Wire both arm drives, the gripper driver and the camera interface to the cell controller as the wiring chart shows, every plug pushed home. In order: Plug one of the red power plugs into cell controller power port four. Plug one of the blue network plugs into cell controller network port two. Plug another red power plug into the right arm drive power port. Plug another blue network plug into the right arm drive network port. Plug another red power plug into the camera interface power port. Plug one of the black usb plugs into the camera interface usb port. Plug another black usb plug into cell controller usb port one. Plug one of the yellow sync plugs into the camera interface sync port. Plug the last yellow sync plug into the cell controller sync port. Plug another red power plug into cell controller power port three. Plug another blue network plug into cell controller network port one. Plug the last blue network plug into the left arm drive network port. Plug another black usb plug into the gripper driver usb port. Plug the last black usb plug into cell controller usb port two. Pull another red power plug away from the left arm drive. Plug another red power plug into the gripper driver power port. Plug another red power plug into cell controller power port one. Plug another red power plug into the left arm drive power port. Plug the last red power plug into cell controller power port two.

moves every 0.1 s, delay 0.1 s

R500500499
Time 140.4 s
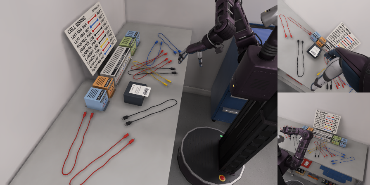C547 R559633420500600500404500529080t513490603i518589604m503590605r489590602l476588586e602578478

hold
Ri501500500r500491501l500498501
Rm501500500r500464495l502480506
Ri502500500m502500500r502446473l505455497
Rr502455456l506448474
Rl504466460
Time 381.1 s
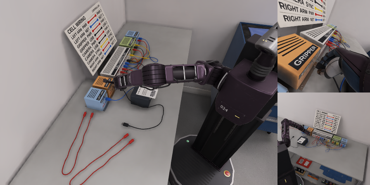C547 R463698444469594513524494597012t513525605i520551605m505550605r491536547l481535542e513618380

R498499501
R498499501
R498500500
R498499500
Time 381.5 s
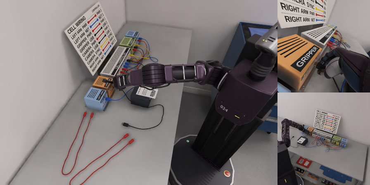C547 R462698444470594513524494597012t513525605i520551605m505549605r491536547l481535542e512618381

R498499500
hold
hold
hold
Rt501522492i498492497m499489494
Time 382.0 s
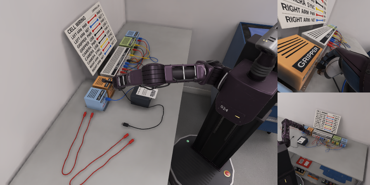C547 R462698444470594513524494597012t513525605i520551605m505549605r491536547l481535542e512619381

Rt502525491i498490497m499488494
R497500500t502525490m499487494
R495500500
R493500500500500500500i499490496
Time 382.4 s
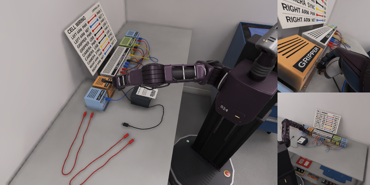C547 R461698444470594514524494597011t512526605i519551605m503549605r491536547l481535542e512619382

R492500500
R491501500
R490501500
R491500499
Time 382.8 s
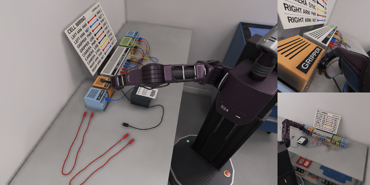C547 R459699445471595514524494597011t510526604i520551605m503550606r491536547l481535542e511620383

hold
hold
hold
R497500499t506524490m501486492
R500499500500498501500
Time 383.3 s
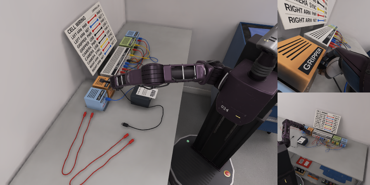C547 R459699445471595514525494597011t510526604i520551605m503550605r491536547l481535542e511620383

R503499500
R504499500500498501500
R504499500
hold
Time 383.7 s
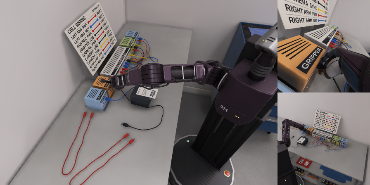C547 R460699445469594513522494597011t512526604i520551605m503549605r491536547l481535542e512619382

hold
R503498500t503520493i498491497m501489495
Rt501508498i499497499m501496498
R502497500t500499500i500501500m500501500
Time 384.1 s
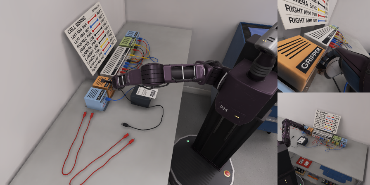C547 R460698445469594513522494597012t512525605i520551605m503549605r491536547l481535542e512619382

R503495500t500497500i500503500m499503500
R504488499t500496500i500505500m499505500
R506483499
R509480498
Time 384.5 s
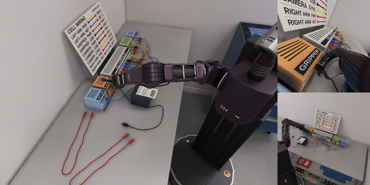C547 R461695445469594513522494597021t512521605i520555605m502553605r491536547l481535542e513616382

R510482497m501503500r500500501l500499501
R508488497t500501500m502503500r500498505l501498505
Rr500499504l500499503
Rr501498504l501499505
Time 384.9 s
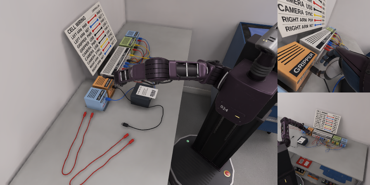C547 R464690444469594513522494597023t512521605i520556605m504556605r491534550l482534546e515611380

Rm501501500r501498503
Rl501499503
R499501500498501496500i500501500r500500502
R495504501494502490500l500500501
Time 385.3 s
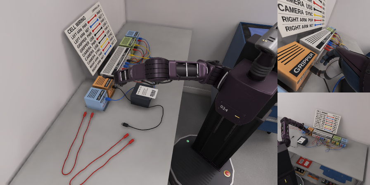C547 R463690444471595512523494597023t512521605i520557605m505557605r492533553l482533549e515611381

R492509501492503487500l500500501
R494512502493503489500r500500501
R496513501495502493500r500500501
R499511500498501497500
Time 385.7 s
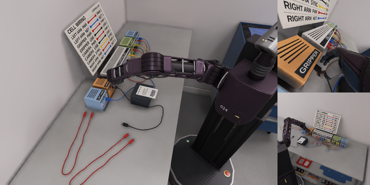C547 R461695444486599505526499597023t512521605i520557605m505557605r492533555l482533550e511613391

R500508499
hold
hold
hold
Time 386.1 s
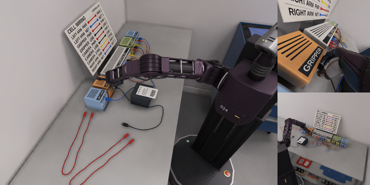C547 R461697444487599504526499597023t512521605i520557605m505557605r492533555l482533550e510615392

Rt500506500i500495500m500496500
hold
Rt500506500i500495500m500496500
Rt500502500i500495500m500496500
Rt500500499i500499500m500496501
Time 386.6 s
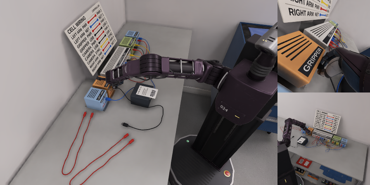C547 R461697444487599504526499597015t512525605i520553606m505553605r492533555l482533550e510615392

Rm500496500
Rt501507498i499496499m500499499
Rt501515496i499493498m500497498r499501499l500500498
Rt502521494i498490497m500494497r500500497
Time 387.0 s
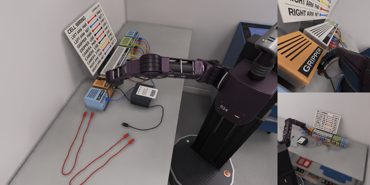C547 R461697444487599504526499597013t513526604i520552606m505552605r492533555l482533550e510615392

Rt502520493i498489496m500493496l501500498
Rm500492496r500500498l501500498
Rr500500498
Rr500500498l500500498
Rr500500498l500500498
hold
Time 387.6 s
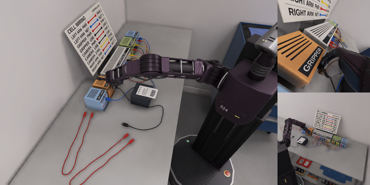C547 R461697444487599504526499597012t513527604i520552606m506552605r492533550l482533546e510615392

Rr500500498l500500498
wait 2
Rt502523491i498487495m499490495r500501499l500501499
R501499500
R499499500t502524490
R498499500r499501499l500501499
R496499500
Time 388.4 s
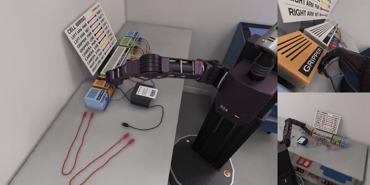C547 R460697444487599504526499596011t512527604i520552605m505551604r492534548l482534543e510616392

R495499500
R494500500
R493500500t505524490r500501500
R493500500
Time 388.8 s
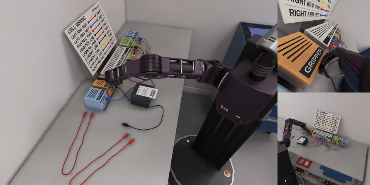C547 R460697444487599505527499596011t510528604i519552605m505552604r491535547l482535543e509617393

R494500499
hold
Rt508523491m499489495r500501499
hold
R497500499
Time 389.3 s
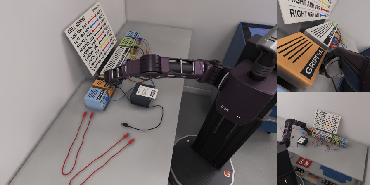C547 R460697445487599504527499596011t509528604i519552605m504552605r492536547l482535543e509617393

R500500499
R502500499
hold
hold
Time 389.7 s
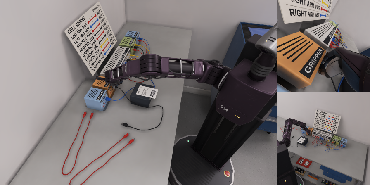C547 R460697444487599504526499597011t511528604i519552605m504552605r492536547l482535543e510616392

hold
R500499499t503512496i499493498m500494498
R500498499t499500500i499500500m500499500
R500497499t500498500i500502500m500502500
R500495499t500496500i500504500m500504500
R502489499t501496500i500504500m500504500
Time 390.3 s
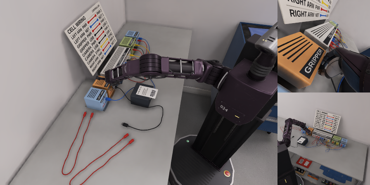C547 R460696444487599504526499597016t510525604i519555606m504554605r492536547l482535543e510615392

R506483498m500503500
R510480497t501497500i500501500m501500500r500500501l500499502
R511481497i501500500m501500500r500498505l500499504
R508489498t501499500r500499504
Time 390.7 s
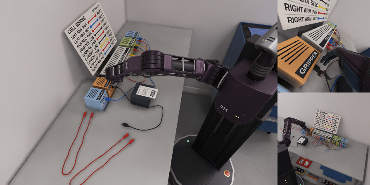C547 R462690444486599504526499597023t511522604i519557606m505556605r492536548l482534544e512609390

R504495499t501500500r500498506
Rl501499503
Rr500499504
hold
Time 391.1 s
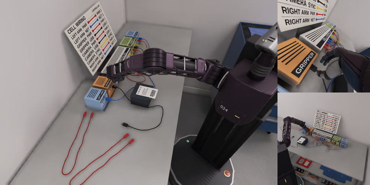C547 R463689443487599504526499597023t512521604i520557606m505557605r492534554l482533548e513608390

R504499493500501500500t501496500i500504500m500504500l500500502
R508499481
R512498466500502500500
R516496453500504500500t500499500
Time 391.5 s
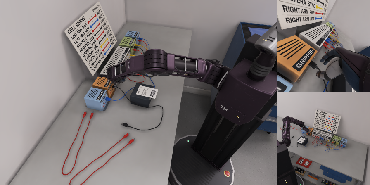C547 R465688437487599505527499596030t513518604i520561606m505560605r492534555l482533550e515607385

R518496446500504500500
R519497444500504500500
R520499444499504499500
R520500444499505499500e520497471
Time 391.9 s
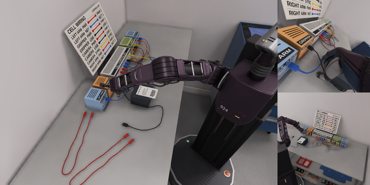C547 R473687415487599505533499594030t513518604i520561606m505560605r492534555l482533550e523605370

R520501442499505500500e520497474
R520502443500504500500e518496480
R519503444500504499500e514496486
R518504446499504499500e514501483
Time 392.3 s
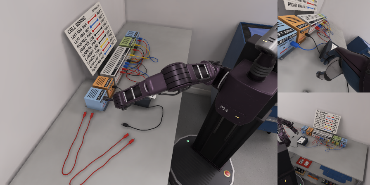C547 R481688393487599506538499592030t513518604i520561606m505561605r492534555l482533550e531604361

R515508455499503500500e513509479
R512514469499502500500e509515481
R507515483
R503508494
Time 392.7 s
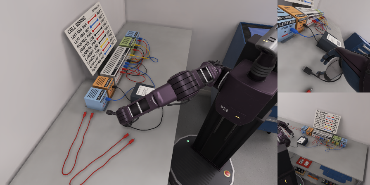C547 R486693379488599506541500591030t513518604i520561606m505561605r492534555l482533550e535608354

R501502499
hold
hold
hold
R497505502
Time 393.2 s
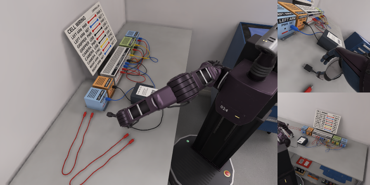C547 R486694379488599505541500591030t513518604i520561606m505561605r492534555l482533550e535608354

R492511504500499501500
R489516506
R489518506501498500500
R492518504
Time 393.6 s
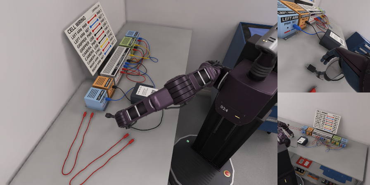C547 R482698381487599505540500591030t513518604i520561606m505561605r492534555l482533550e531614355

R495517502500499501500
R499514501
R501511501
R501506500
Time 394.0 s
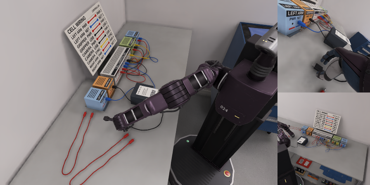C547 R480705382487599506539500592030t513518604i520561606m505561605r492534555l482533550e529619355

hold
hold
R502499500
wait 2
R501500500t500505500i500493500m500495500
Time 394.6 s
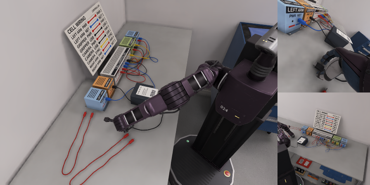C547 R480706382487599505539500592030t513518604i520561606m505561605r492534555l482533550e529619355

R501502499
Rt500505500i500493499m500495500
Rt500505500i500493499m500495500
Ri500494500m500495500
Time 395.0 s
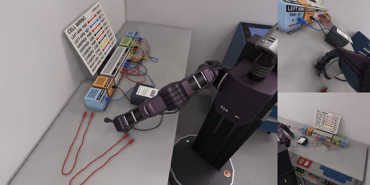C547 R480707381487599506539500592018t513523605i520553605m505555605r492534555l482533550e528620355

Rt500504500m500495500
Rt500499500i500501500m500495500
Rt500502499i500497499m500499499
Rt500508498i499495499m500498499r500500499l500500499
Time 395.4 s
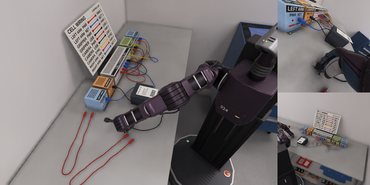C547 R480707381487599505539500592015t513523605i520551606m505551606r492534555l482533550e528620355

Rt501514496i499492498m500497498r500500498l500500498
Rt501516496m500495498l501500498
Rm500494497r500500497l501501498
Ri498492497l501501498
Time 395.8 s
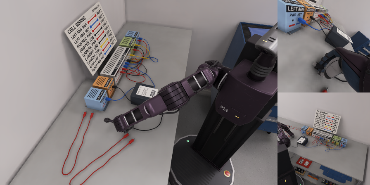C547 R480707381487599505539500592012t512525604i521550606m505551605r492534553l482533548e528620355

R501492501t502514496r500500498
R501479501r500500498l500500498
R497469510500504500500e498479511
R490466525500512500500r500500498l500500498e490485518
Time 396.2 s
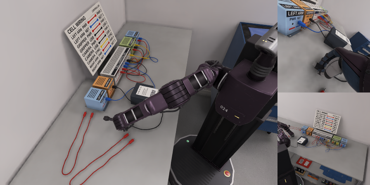C547 R480700383487599506540500591012t512525605i520550606m506551605r492534551l482534546e529615356

R483471540500519500500e482496524
R482477550500522500500r500501498l500500498
R487483555500521499500
R495487557500520500500
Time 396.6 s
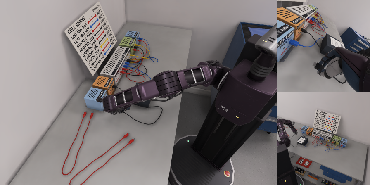C547 R472691401490599509564500577012t512525605i520550606m506551605r492534549l482534544e520614368

R502490558501517500500
R507492559501514500500t503515495r500501499l500501500
R511493558500510500500
R514495557500507501500
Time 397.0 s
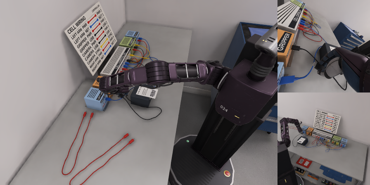C547 R473688424492599510578500563012t513526605i520550606m506551605r492535548l482534543e514612381

R517496558501505501500
R519497557501503500500e495492533
R520497556
R520498556500501500500
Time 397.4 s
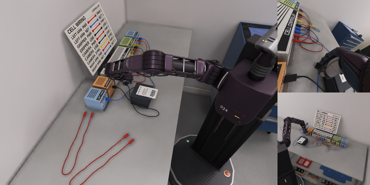C547 R480687447492599511581500559012t513526604i520550606m505551605r492535548l482534543e512609394

R520498557500500500500
R521498557501497500500t501514496i499491497m499495498r499501499l500501499
R520498556501493500500
R519499556501489501500
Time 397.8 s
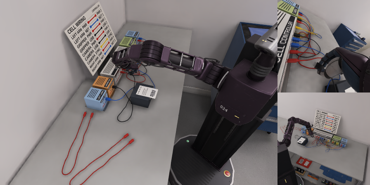C547 R487686470492599511579500562012t513525605i521550606m505551605r491536547l482535543e511607407

R519499557500485501500
R519499558501481500500
R518500558501479500500
R514502558501477500500
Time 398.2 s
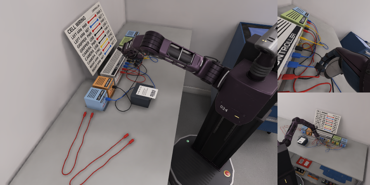C547 R493687493490599508562500578012t513525605i521550606m505551605r491536547l481535542e513606422

R509505557501476501500
R502510555501474501500
R495516545501477501500
R490520528501484501500
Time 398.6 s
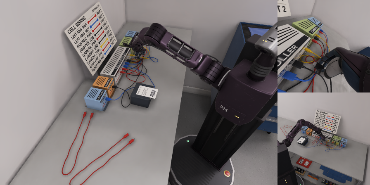C547 R494691514487599504534500594012t513525605i521550606m505551605r491536547l481535542e519609441

R489516512501491501500
R493507503
hold
hold
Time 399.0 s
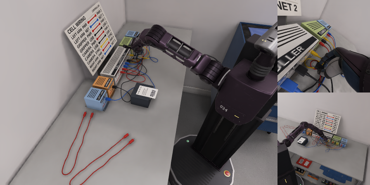C547 R491695518486599504526500596012t513525605i521550606m505551605r491536547l481535542e519613445

hold
R500500499
hold
hold
Rm500496499
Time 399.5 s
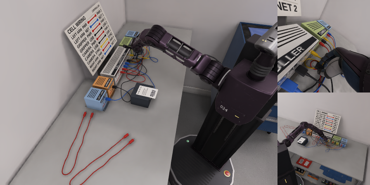C547 R491695518486599504526500596012t513525605i521550606m505551605r491536547l481535542e519613445

hold
hold
hold
hold
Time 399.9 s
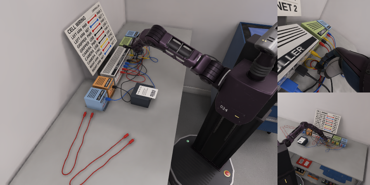C547 R491695518486599504526500596012t513525605i521550606m505551605r491536547l481535542e519613445

R500499498
hold
hold
hold
R496501501500502498500
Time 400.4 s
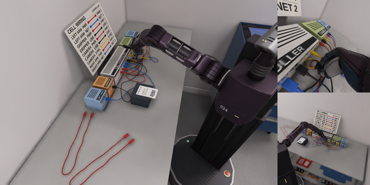C547 R491695518486599504526500596012t513525605i521550606m505551605r491536547l481535542e519613445

R491503502500505497500
R488504503499506497500
R489502503499505498500
R492501503500503499500
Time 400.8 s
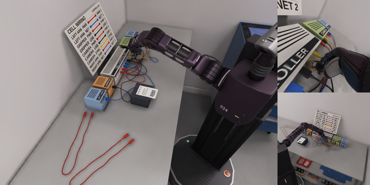C547 R487697519490599504532500595012t513525605i521550606m505551605r491536547l481535542e518619446

R494500502t501514496i497490497m500495498
R494500501
R494499500
R495499500
